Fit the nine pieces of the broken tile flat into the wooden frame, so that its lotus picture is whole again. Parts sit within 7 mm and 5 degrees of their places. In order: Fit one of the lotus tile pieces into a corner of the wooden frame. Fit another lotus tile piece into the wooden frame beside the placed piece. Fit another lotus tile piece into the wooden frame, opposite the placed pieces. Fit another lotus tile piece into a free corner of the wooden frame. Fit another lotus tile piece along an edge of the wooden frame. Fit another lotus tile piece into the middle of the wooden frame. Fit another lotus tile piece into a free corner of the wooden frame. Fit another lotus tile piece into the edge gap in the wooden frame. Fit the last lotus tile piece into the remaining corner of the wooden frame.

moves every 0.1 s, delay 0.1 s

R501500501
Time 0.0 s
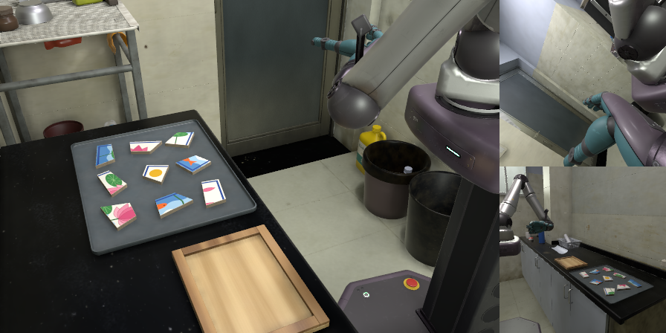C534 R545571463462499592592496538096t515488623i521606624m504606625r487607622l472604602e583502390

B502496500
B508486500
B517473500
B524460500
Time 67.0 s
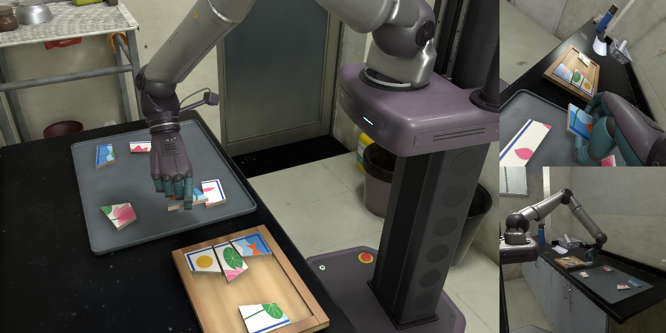C534 R471642428503600502512501401030t515516610i516577611m506545562r490542556l478542551e516522426

R560505444505559497500e568466466
R561507445506559498500e575474464
R559508447507558498500e582482462
R555508453507553499500
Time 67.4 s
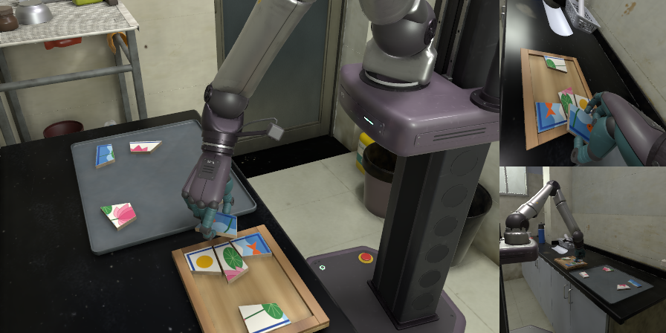C534 R490644409507600504448507415030t515516610i516577611m506545562r490542556l478542551e539512414

R548507460506546499500
R535506471504533500500
R522504482502521500500
R510502491
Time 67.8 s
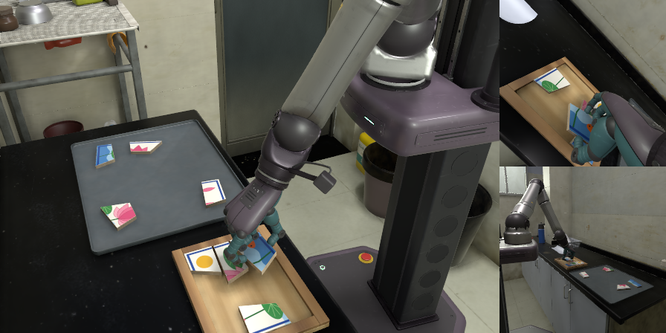C534 R505646396511599506414513451030t515516610i516577611m506545562r490542556l478542551e561513405

hold
hold
hold
hold
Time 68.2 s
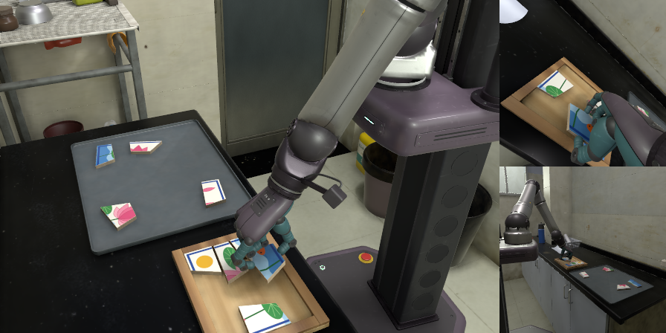C534 R507647394511599506411513456030t515516610i516577611m506545562r490542556l478542551e563513404

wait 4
R501504502499501502500
R501507503498501504500
R501509503498501504500
R501508502
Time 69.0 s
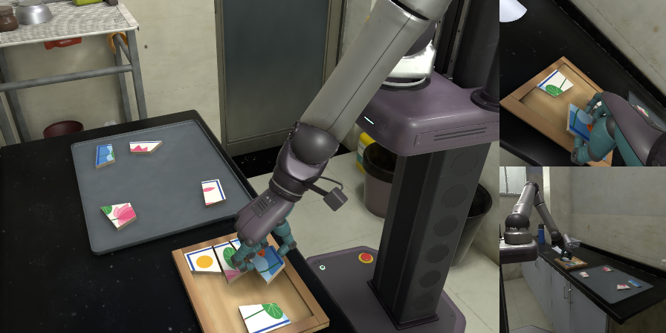C534 R507649395508600504411509456030t515516610i516577611m506545562r490542556l478542551e566517401

R500507501
R500506501
R501503502499500503500
R501501503498500505500t501503500i500497499r500501500
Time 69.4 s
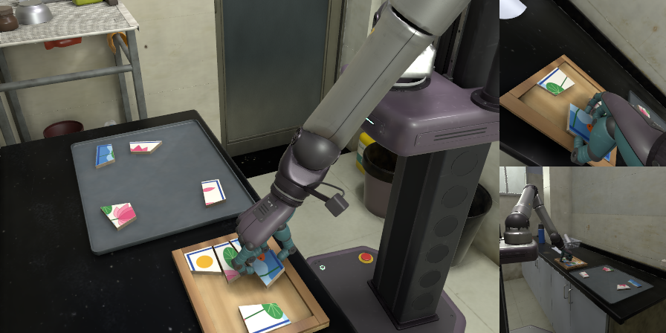C534 R507651395507600504410508456030t515516610i516577611m506545562r490542556l478542551e567520399

R501499503498500505500t500501500i500499500r500501500
Rt500499502i500501502r500499500
R500497501t499499502i500501503r500499500
R500496502
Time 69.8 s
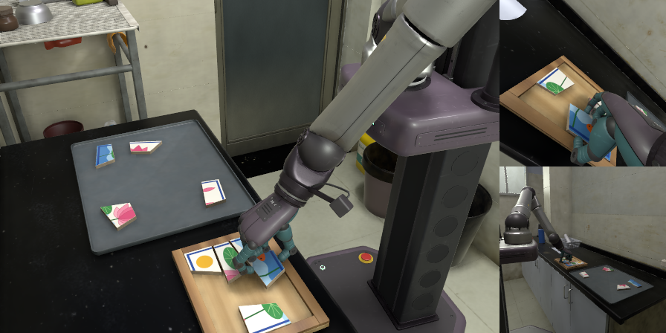C534 R507651395503600502410503456032t515515611i516579613m506545562r490542556l478542551e572523397

R501496501t500499501m500500501r500500501l500500501
R501497501t500498500i500502500m500499505r500500503l501498503
R500498501t500498500i500503500m500499506r500499503l501497504
R499498500t500498500m500500506r500499507l500499504
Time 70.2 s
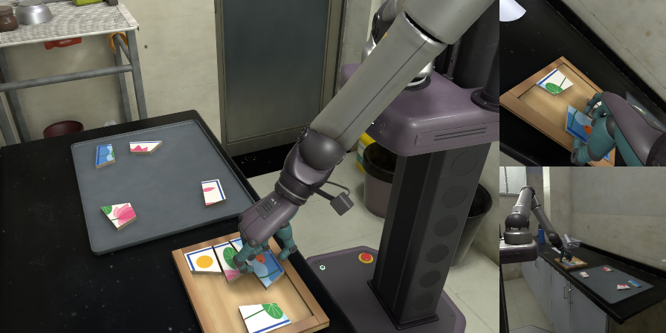C534 R507650395503600502410503456034t515513612i516580614m506544567r490542559l479540554e572522397

R499498500t500498500m500500506l500500503
R499498500m500500505l500500503
Rm500499504r500500502
Rr500500502l500500502
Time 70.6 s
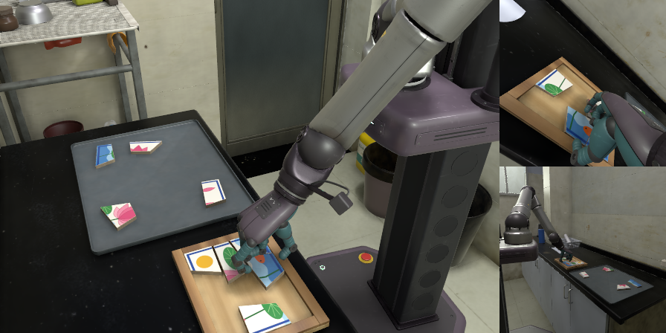C534 R506650395503600502410503456036t515511612i516581614m506543574r490541565l478540558e572521398

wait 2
R501494501l501499501
R501488501t499498504i499504504
R500479502499500501500
R499473503498500502500t500499503e508478516
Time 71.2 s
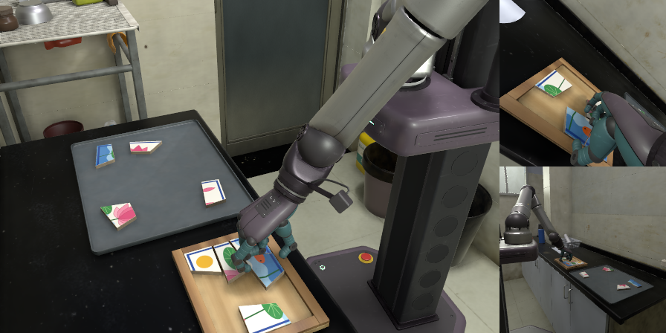C534 R506647395503600502410503456038t515510614i515584616m506543574r490541566l479539559e572518400

R493468506495500505500t500499502e511481514
R485467512491499508500e509489509
R469471520489499512500t500499501e497504497
R454478529488498516500
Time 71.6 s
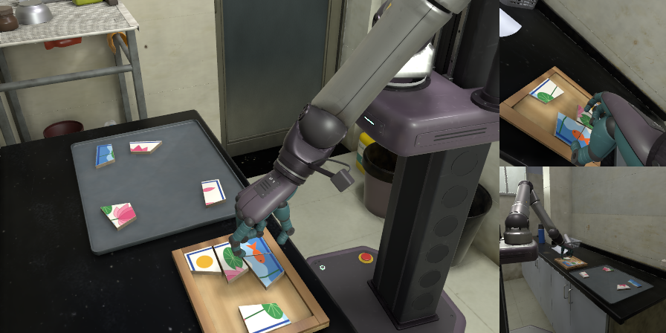C534 R503638397497600496410495456040t515509617i515585618m506543574r490541566l479539559e574514403

R439487536491498517500
R431494540494497516500
R426500542498497513500e433539488
R425505543501497509500e429538497
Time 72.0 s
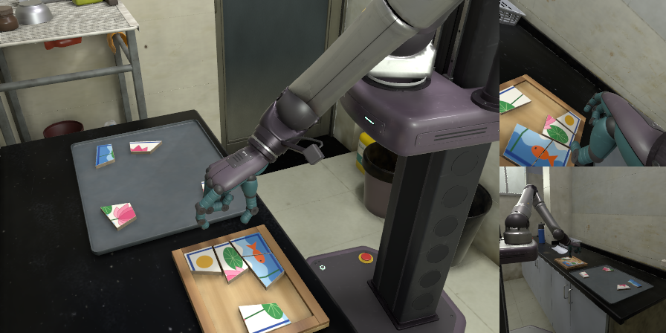C534 R483633408479597486414475455041t515509617i515585618m506543574r490541566l479539559e558525397

R424511543504497506500e429537505
R424515542505497503500e429535513
R424518541507497497500e430528523
R426520540508497491500e432522531
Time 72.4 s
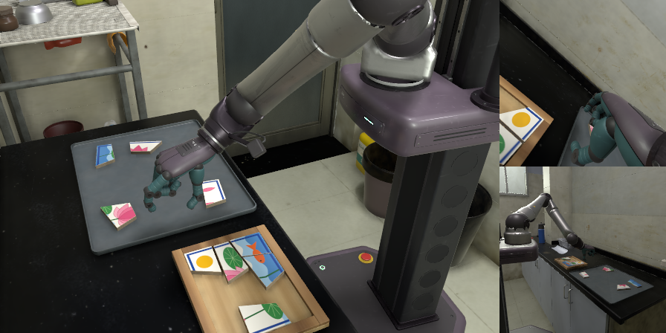C534 R454638423474596490418473450041t515509617i515585618m506543574r490541566l479539559e534536401

R433520535508497485500e439515536
R444519530508498483500
R461514520506499484500
R477510513505499487500
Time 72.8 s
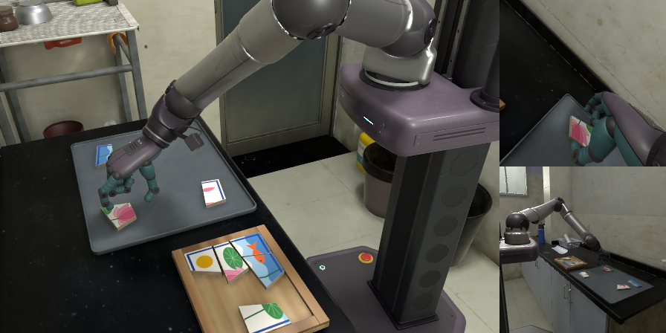C534 R436644432490599497416490446041t515509617i515585618m506543574r490541566l479539559e516541412

R489505507503500492500
hold
hold
hold
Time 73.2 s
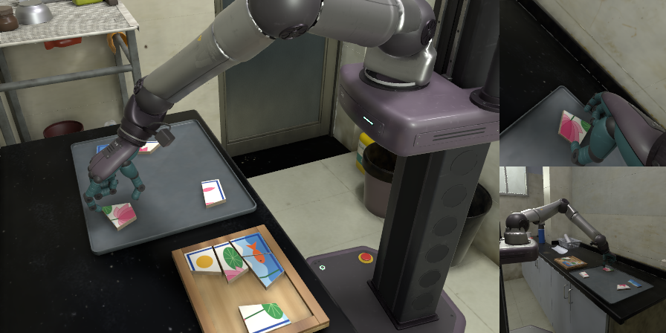C534 R432646435500600500416500446041t515509617i515585618m506543574r490541566l479539559e513542415

hold
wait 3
R502506500500499499500
R503513499
R503518499
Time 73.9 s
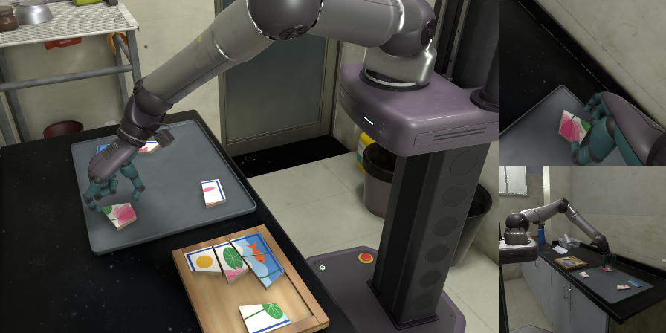C534 R433648435500600500416500446041t515509617i515585618m506543574r490541566l479539559e513543415

R502518500t500502496i500498497
R501514500t500503500i500496500
R501509501t500502498i500496495
R500506501t500502498i500499500
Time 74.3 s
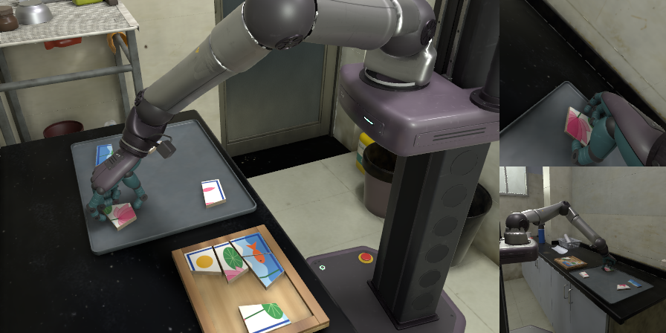C534 R433653434501600500416501445036t515511616i515582616m506543574r490541566l479539559e511546415

R500505501t500504499i501497500m500500499r500500499l500500499
R500505501t500503493i501497494m500500501r500499500l500501500
R501505501t500502497i500500499
Rt500502500i500499499m500500499r500500499
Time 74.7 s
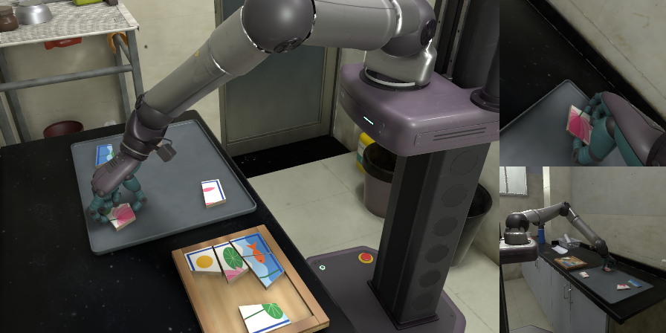C534 R433655434501600500416501445032t515514610i516579611m506543574r491540566l479539559e511547415

Rt500504503i500496502m500500497r500500497l500500497
Rt500506502i500496501
Rt501506500i501495498m500500497r500500497
Rt501506499m500500497r500500497l501501498
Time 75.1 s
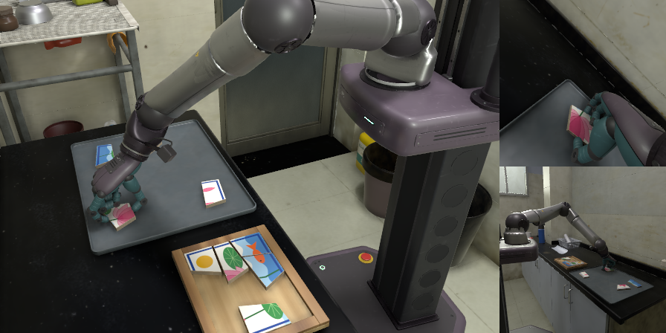C534 R433655434501600500416501445030t515515612i516578612m506543571r491540563l479540556e511547415

Rm500500497l501501498
Rt500506499m500500497r499500497l501501498
Rt500506499m500500497r499500497l500500498
hold
Rm500500497r500501497l500500498
hold
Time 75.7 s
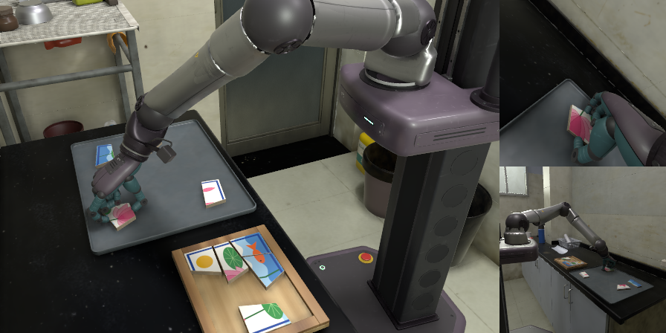C534 R433655434501600500416501445030t515515611i516577611m506543565r490540558l479541553e511547415

hold
R501497500i500495499m500501498r500501499l500501499
R501492500
R501483500
R502475501499499500500t501506499m500501499r500502499e507486498
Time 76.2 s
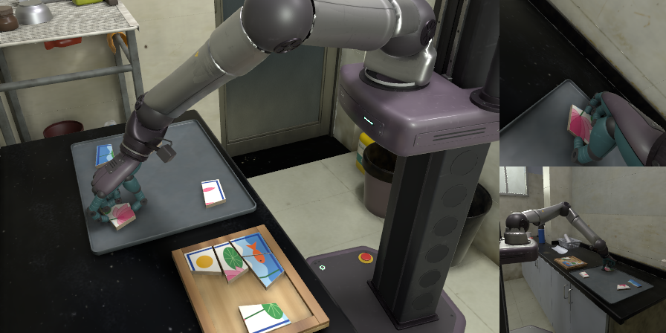C534 R433653434501600500416501445030t515515611i515577611m506544563r490541556l478542552e511546415

R504471499500496500500e508483499
R508471496500491500500e508483499
R514475489500481500500
R522481484500471499500
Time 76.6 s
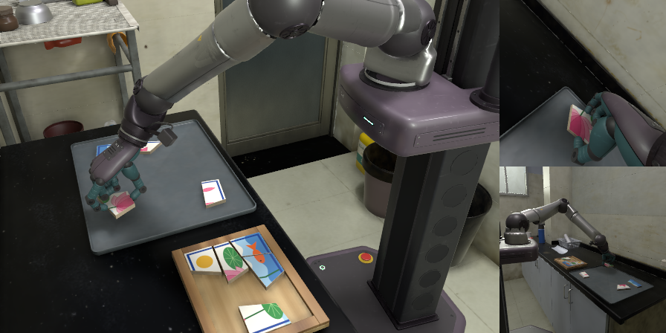C534 R435644433500600500421500438031t515515611i515578611m506545562r490543556l478542551e514540415

R532488476500458498500
R539494470500448497500
R545497465499440497500e499506498
R549499463499436497500e501510494
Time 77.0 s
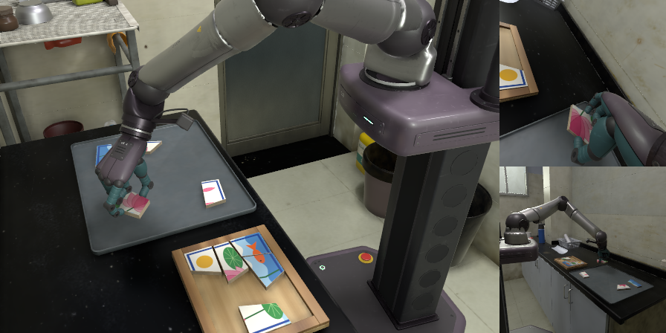C534 R446641423502600502464502407031t515515611i515578611m506545562r490543556l478542551e514538415

R551500461498434496500
R552499460498433496500
R552500460498433495500
R552500461497432495500
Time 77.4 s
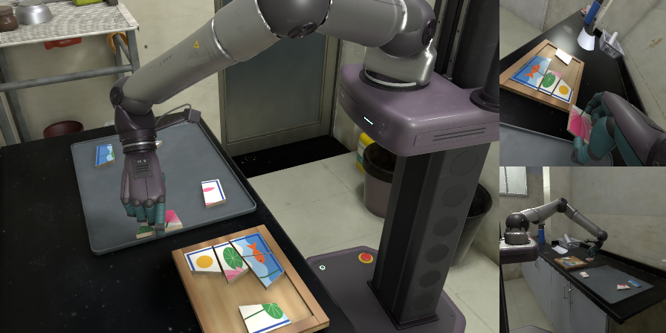C534 R463641410504600503537501407031t515515611i515578611m506545562r490543556l478542551e517541411

R552501461497432495500
R552502461496432495500
R551503461496433495500
R550505461496435494500
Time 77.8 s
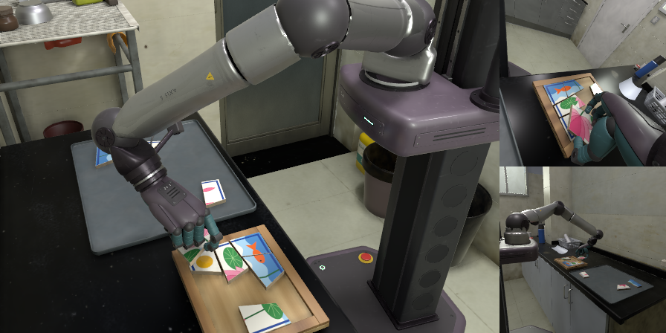C534 R479642397507600503591495460031t515515611i515578611m506545562r490543556l478542551e524546403

R547507464496439494500
R542508468496445495500
R534508474497456496500
R526507481497467497500
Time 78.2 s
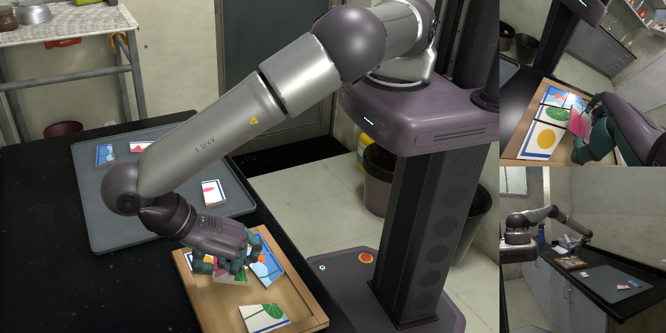C534 R494645386510599505597489524031t515515611i515578611m506545562r490543556l478542551e535552395

R517505488498479498500
R510504494499488499500
hold
hold
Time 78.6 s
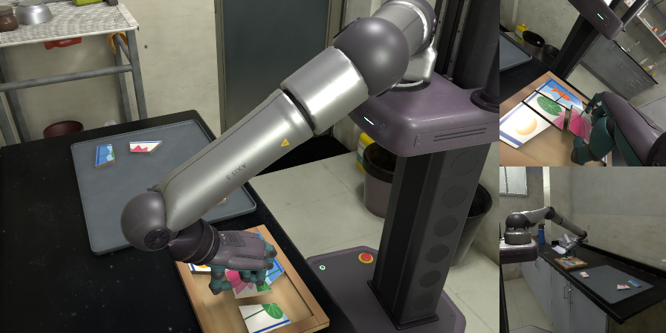C534 R498646382511599505590488542031t515515611i515578611m506545562r490543556l478542551e539554393

hold
hold
Rt499505499
hold
hold
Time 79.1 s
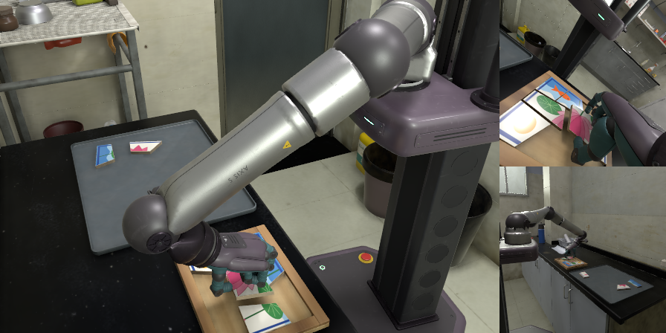C534 R498647382511599506590488542031t515515611i515578611m506545562r490543556l478542551e539554393

R501502502498501499500
R501506503496501499500
R501508504
R501508503
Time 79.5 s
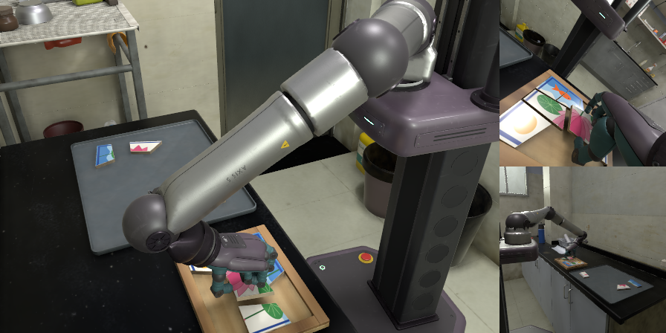C534 R498648383512599503590488542031t514515611i515578611m506545562r490543556l478542551e538554393

R501506501
R501505501
hold
R500502501t501504499i501496499
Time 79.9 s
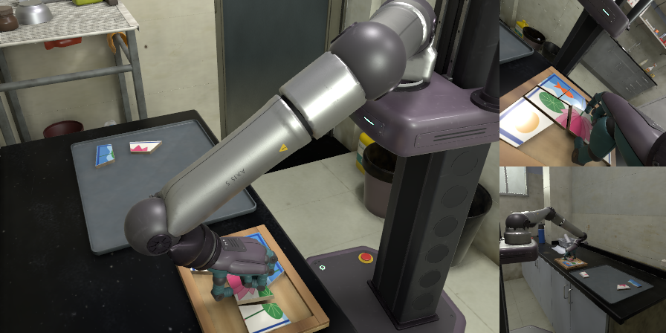C534 R498650383512599502590488542031t514515611i515578611m506545562r490543556l478542551e538555393

Rt500501500i500499500
Rt500499502i500501502
R502498501i500501503
R503496502
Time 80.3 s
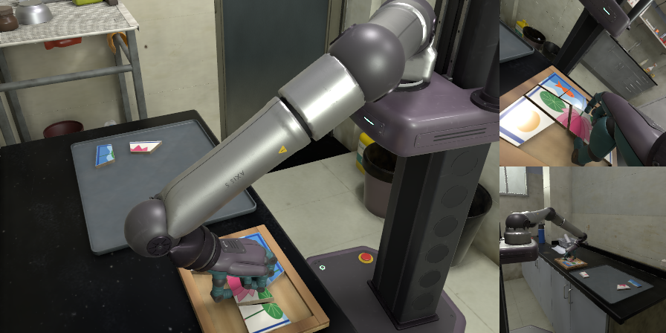C534 R498651383512599502590488542033t514514612i515579613m506545562r490543556l478542551e538556393

Rt500499501i500501501m500499502r500499502l500499501
R502497502t500498501i499502500m500499505r500498504
R501498501m500499505
R500498501m500499505r500499504l500500502
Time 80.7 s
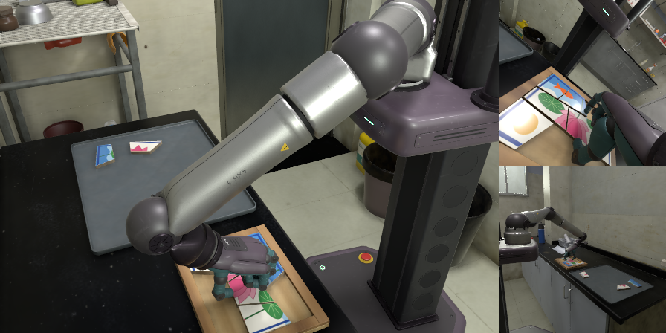C534 R499650383512599502590488542034t514513613i515580614m506544566r490541559l478541552e538555393

R499498500t500499500i500501500m500500505r500499504l501499505
Ri500502500m500500505r500499504
R500499501m500500504r500500504l500500503
Rt500499500m500500503r500500502l500500502
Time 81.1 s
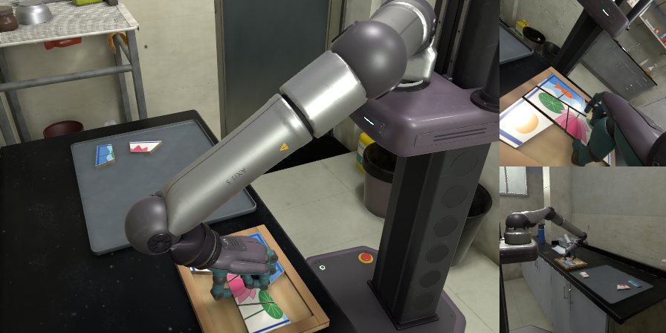C534 R498650383512599502590488542036t515512613i515582614m506544572r491540564l479540557e538555393

Rr500500502l500500502
hold
R501496501
R501491501l500499501
R501484501t501495507i500509510
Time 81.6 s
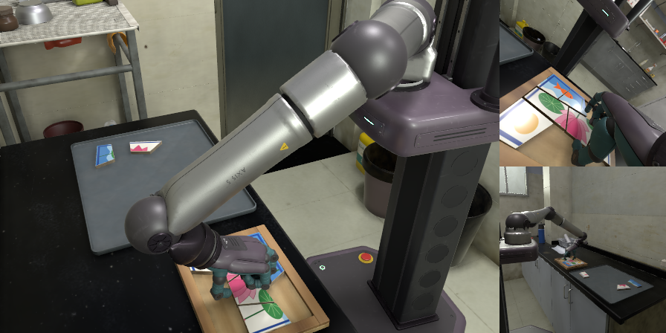C534 R498649383512599502590488542037t515511613i515582614m506544574r491540566l478540559e538554393

R501476502499500501500t500485511i500517511
R499470508496504504500t500485510e513473501
R497466518491511509500
R493468535488522512500t500496501
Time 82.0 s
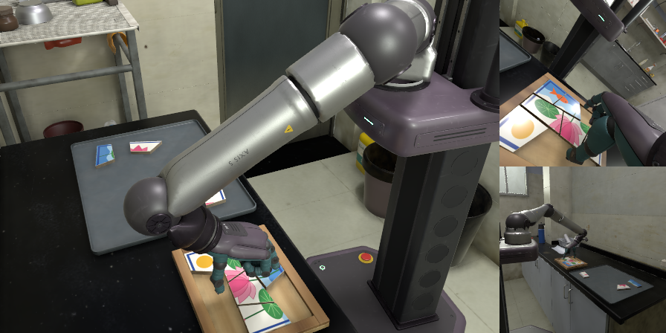C534 R498640385508600498592493538061t515495625i514600625m506544574r491540566l478539560e542546393

R489473554486534514500
R485483570488545513500
R482494579490551510500
R481504583493554505500e466482527
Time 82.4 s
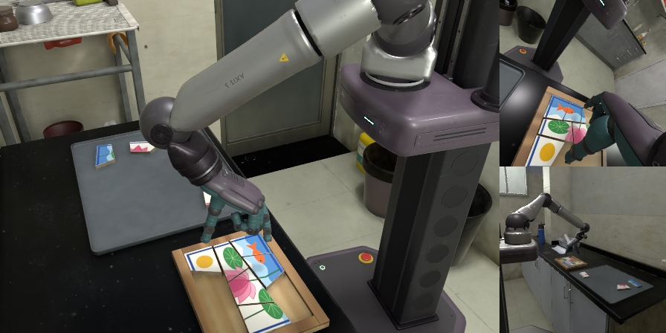C534 R493634404489598484599511494062t515494625i515600625m506544574r491540566l478539560e542529400

R480511584495555502500e456495528
R478515584497555498500e448506530
R478517583499555494500e442513535
R478518578500552490500e440520539
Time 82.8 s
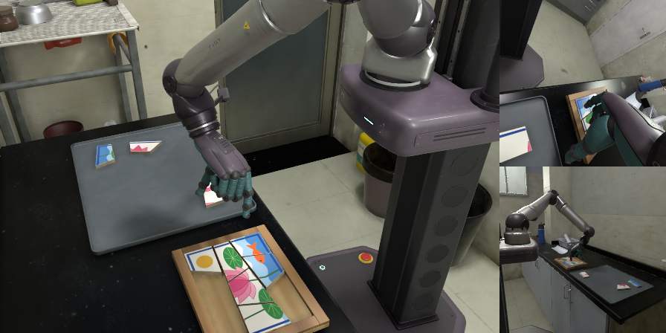C534 R485638431481598490577509436062t515494625i515600625m506544574r491540566l478539560e525529410

R479518570502546486500e445524538
R484516554503536484500
R489512536503524485500
R494508520502513489500
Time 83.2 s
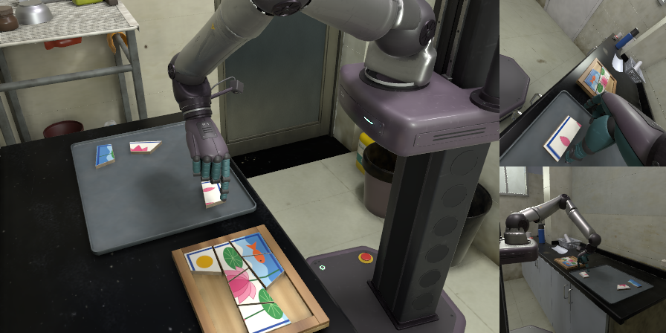C534 R480644451495600499541501409062t515494625i515600625m506544574r491540566l478539560e509537422

hold
R500501503501502498500
hold
hold
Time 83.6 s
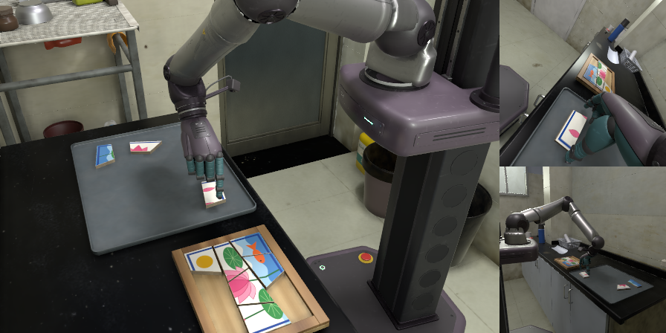C534 R479645453500600500537500407062t515494625i515600625m506544574r491540566l478539560e507538423

hold
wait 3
R499506500
R499512500499500500500
R499517500
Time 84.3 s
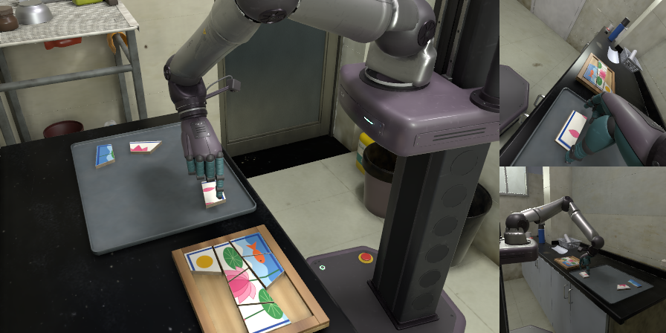C534 R479646453500600500537500407062t515494625i515600625m506544574r491540566l478539560e507540424

R500517501
R501513501
hold
hold
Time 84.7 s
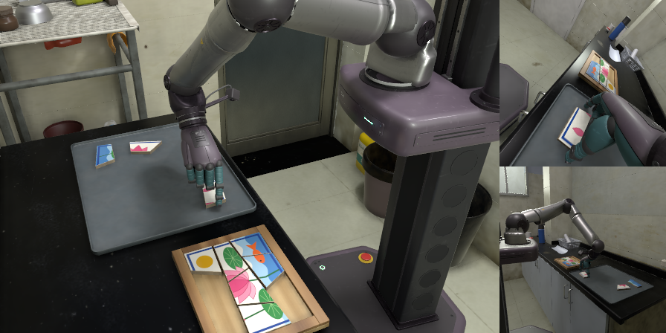C534 R479651453500600500537499407062t515494625i515600625m506544574r491540566l478539560e505543424

Rt500502499i500498500
Rt500502500i500494501l501500499
R500499501i500498500l501500500
hold
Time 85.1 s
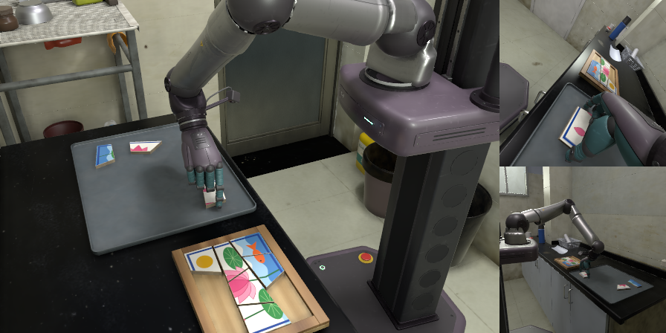C534 R479651453500600500537500407058t515496625i515596625m506544574r491540566l479539559e505543424

Rt500501500i500501500
Rt500504501i500495501l500500499
Rt500502499i500498500l499500500
Rt500501500i500496500l500501500
Rt500505501i501494501m500500498r499500498l500501498
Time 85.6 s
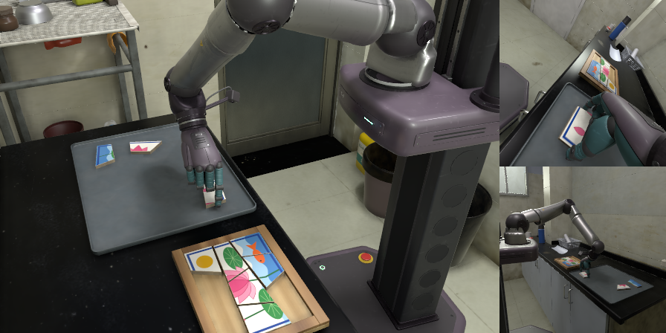C534 R479651453500600500537500407055t515499625i515594626m506544574r491540566l479539559e505543424

Rt500511501i501489501m500500497r500500497
Rm500500497l501500497
R501501500i500490500m500500497r500500497l501500498
R501502500m500500497r500500497l501501498
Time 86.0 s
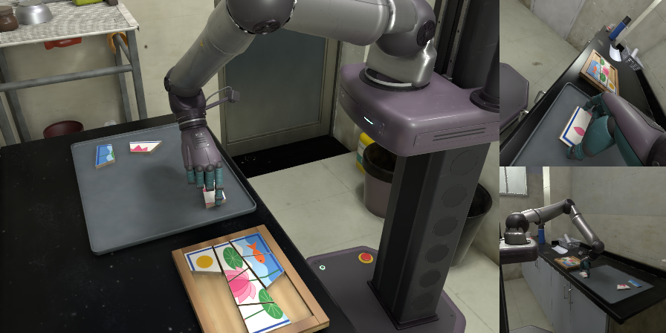C534 R479651453500600500537500407052t515500625i515591626m506544571r490540563l479540556e505543424

R501502500m500500497l500500498
Rt501511501m500500497r500500497l500500498
hold
Rm500500497r500501497l500501498
hold
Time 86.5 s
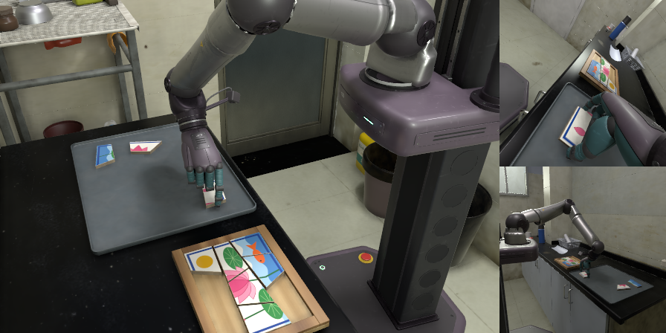C534 R479651453500600500537500407053t515500625i515591626m506544566r490540559l479540553e505543424

Rm500500497l500501498
Rm500501498r499501499
hold
R501499501
R501495501r500501499l500501499
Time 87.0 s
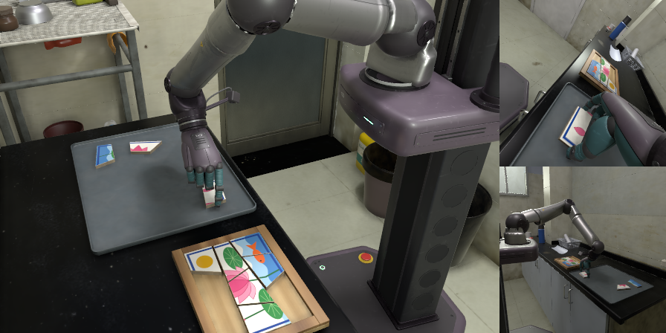C534 R479651453500600500537500407053t515500625i515591626m506545563r490541557l478541552e505543424

R501488501
R501481501
R501475498500503500500
R501472494500506500500
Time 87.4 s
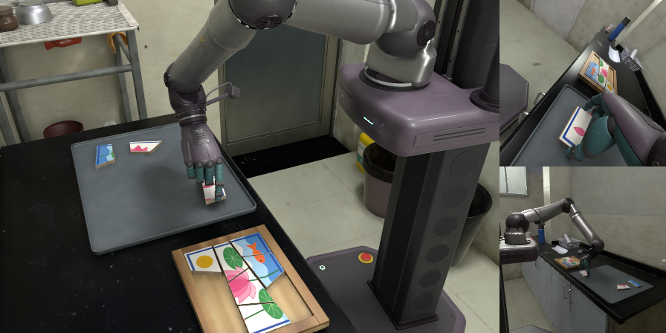C534 R479646453500600500536500407053t515500625i515591626m506545563r490542556l478542551e507539424

R502473487500514500500e517478492
R504478478499524500500e522477487
R506485466499535499500
R508492454499547499500
